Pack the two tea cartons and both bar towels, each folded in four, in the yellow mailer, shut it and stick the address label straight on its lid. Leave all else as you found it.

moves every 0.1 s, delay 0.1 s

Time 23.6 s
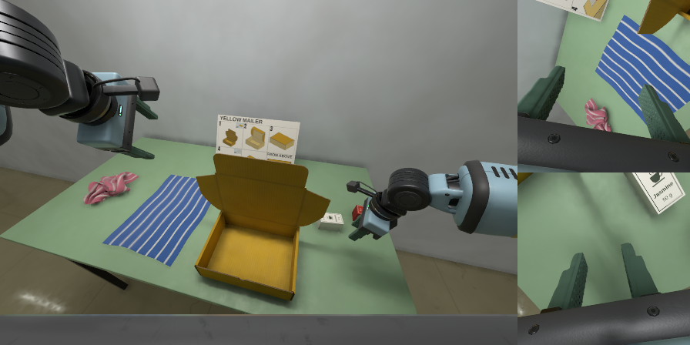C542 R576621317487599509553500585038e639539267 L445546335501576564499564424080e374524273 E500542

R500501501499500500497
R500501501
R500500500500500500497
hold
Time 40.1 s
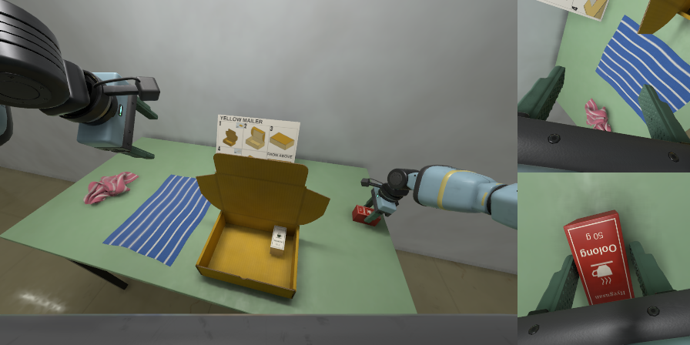C542 R614650353485599505533500594052e626556283 L445546335501576564499565424080e374524273 E500542

R500500500500500500497
hold
R500500500500500500497
hold
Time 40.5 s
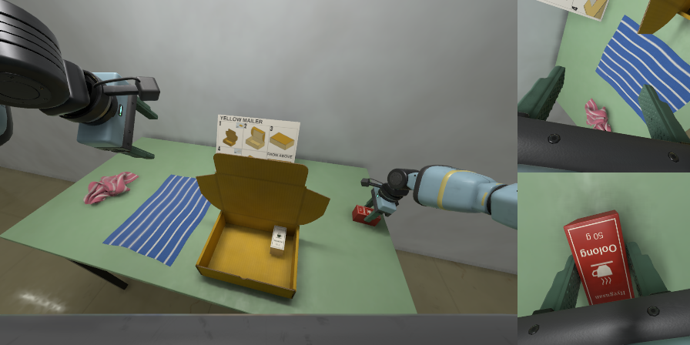C542 R614650352485599505533500594046e626556283 L445546335501576565499565424080e374524273 E500542

R500500500500500500497
hold
R501498499
R504484498
R507470497
R507464495500501500500
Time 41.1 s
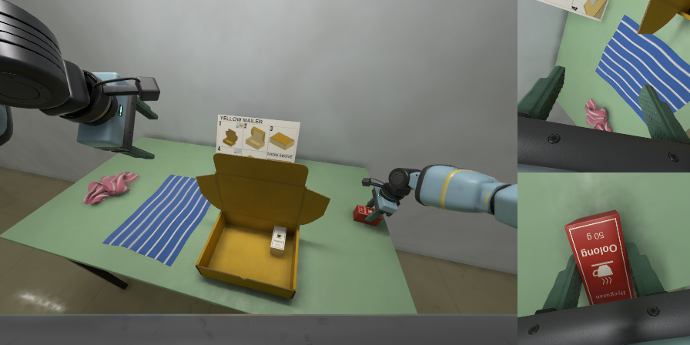C542 R615648352485599505533500594045e627555282 L445546335501576564499564424080e374524273 E500542

R503466491500503500500e514478486
R491472485500508500500
R478478477500513500500
R468483470500517501500
